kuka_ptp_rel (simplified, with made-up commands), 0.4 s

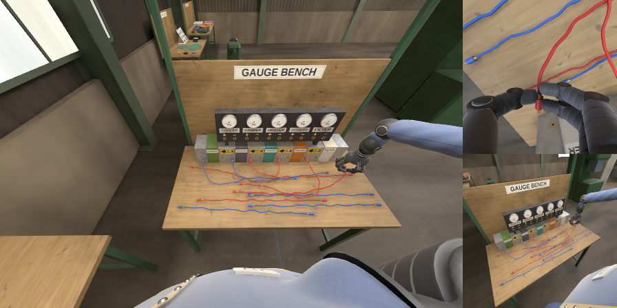R joints 86 82 -111 91 -59 -9 44, 606 -795 110, 12 -12 -99, 58 81 -3, 2, tips 0 -14 160, 15 8 159, -15 14 161. Torso joints 918. Base. Camera 133 -23 884, 67 -9 -73, -14 -99 -1

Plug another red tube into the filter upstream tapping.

PTP_REL {A1 -1.04, A2 -1.77, A3 0.33, A4 -5.28, A5 3.96, A6 5.06, A7 -19.60}
GRIP(0.0)
